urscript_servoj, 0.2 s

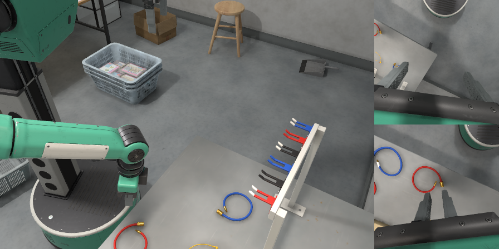R joints 94 62 -123 101 -93 69 -154, 515 -426 964, -12 -8 -99, -23 97 -5, 22. L joints 107 17 -87 100 -72 95 -96, 501 -18 1295, 0 0 -100, 0 100 0, 110. Torso joints 794. Camera 782 -874 1713, -16 71 -69, 98 22 -1
servoj([1.6337, 1.0841, -2.1412, 1.7567, -1.6310, 1.1998, -2.6944]) # right
rq_move(204) # right
servoj([1.8728, 0.2976, -1.5225, 1.7515, -1.2651, 1.6508, -1.6677]) # left
rq_move(0) # left
set_torso([0.794])

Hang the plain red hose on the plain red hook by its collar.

servoj([1.5146, 1.0096, -2.1402, 1.6452, -1.6444, 1.0762, -2.7437]) # right
servoj([1.8746, 0.2971, -1.5207, 1.7498, -1.2625, 1.6529, -1.6684]) # left
set_torso([0.792])
